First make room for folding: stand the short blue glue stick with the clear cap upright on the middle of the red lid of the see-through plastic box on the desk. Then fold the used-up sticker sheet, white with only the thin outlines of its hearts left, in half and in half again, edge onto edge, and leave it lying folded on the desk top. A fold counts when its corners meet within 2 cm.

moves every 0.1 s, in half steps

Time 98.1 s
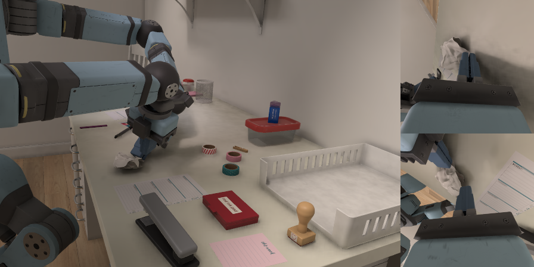C518 R477566427484593534586530459000e416521339 L467580447455569443544573553001e459508560

R493484495493478475500
R490490500493478475500
R488494504493480475500
R485498511493480475500
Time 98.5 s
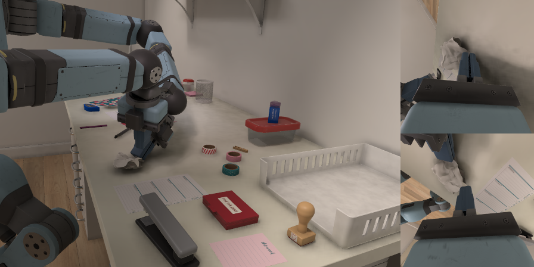C518 R474563427498596527596510473000e415516335 L467580447455569443544573553001e459508560

R482502515493478475500
R482504519493478475500
R482504519493478475500
R482504519493480475500
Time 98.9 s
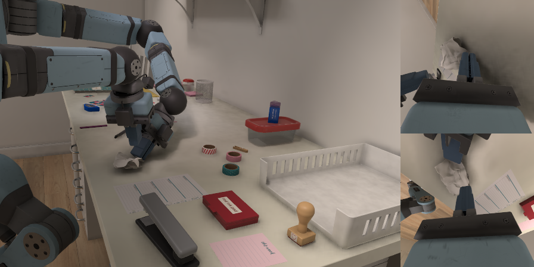C518 R469564431513597522599489490000e415513334 L467580447455569443544573553001e459508560

R480506518493480475500
R479506519493478475500
R481504521493478475500
R482504519493480475500
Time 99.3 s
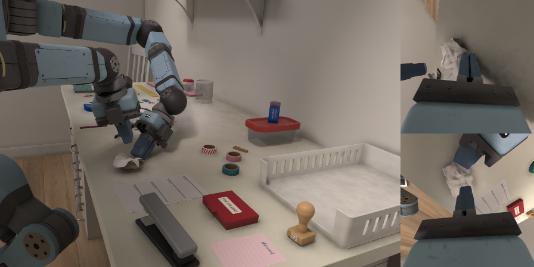C518 R464564436529594520595470507000e415511333 L467580447455569443544573553001e459508560

R482506519493480475500
R483512520493478475500
R488520521493478475500
R495534518493480475500
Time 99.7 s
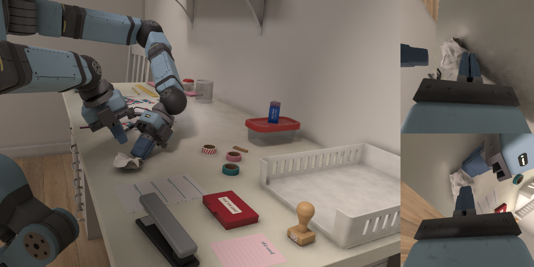C518 R460567440543588521585453524000e416509335 L467580447455569443544573553001e459508560

R500544517493482478500
R502546514496488485500
R503544510497492490500
R502540504
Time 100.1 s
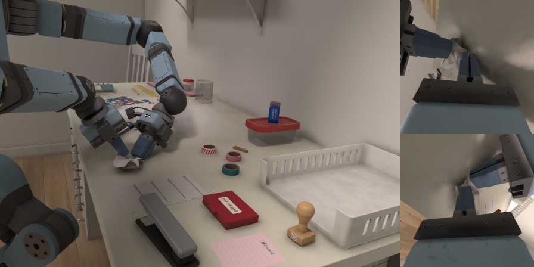C518 R460576443551583522577445533000e416514337 L467580447455569443544573553001e459508560

R502534501
R500526497497500508500
R495520497494500515500
R491518496490500525500
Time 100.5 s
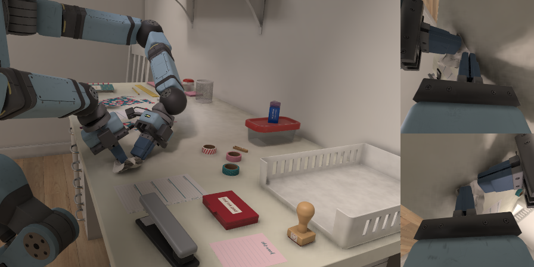C518 R459581442545587519580451534000e417516339 L467580447455569443544573553001e459508560

R485514494488500531500
R481514492486500534500
R481516492486500534500
R485520494491500523500
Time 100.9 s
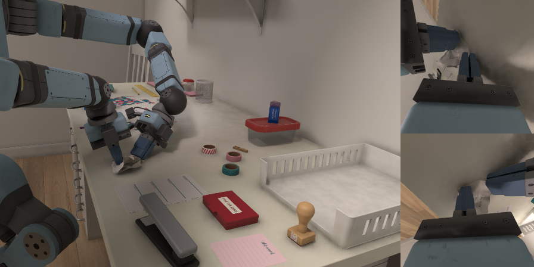C518 R457581441525596511588473538000e418513342 L467580447455569443544573553001e459508560

R490524498495500511500
R491524499
R491524499498500506500
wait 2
R492512497
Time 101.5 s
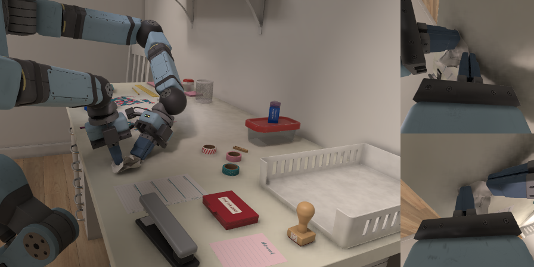C518 R456581441524597510589474538000e419513343 L467580447455569443544573553001e459508560

R491500496500500507500
R489490495498504510500
R489488495495506514500
R495500497495506514500
